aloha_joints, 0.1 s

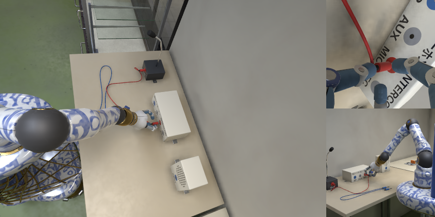R joints 51 47 41 119 -150 27 126, 616 -147 59, 70 -12 -70, 69 -14 71, 27, tips 0 -15 145, 22 12 147, -22 12 147. Torso joints 518. Base. Camera 323 -380 903, 40 29 -87, 86 -44 25
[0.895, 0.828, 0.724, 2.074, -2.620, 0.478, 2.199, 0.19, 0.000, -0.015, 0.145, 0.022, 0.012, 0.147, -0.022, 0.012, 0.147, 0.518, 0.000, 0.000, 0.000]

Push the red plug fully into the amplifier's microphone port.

[0.901, 0.834, 0.730, 2.074, -2.631, 0.489, 2.203, 0.21, 0.000, -0.021, 0.146, 0.022, 0.012, 0.147, -0.021, 0.013, 0.147, 0.518, 0.000, 0.000, 0.000]
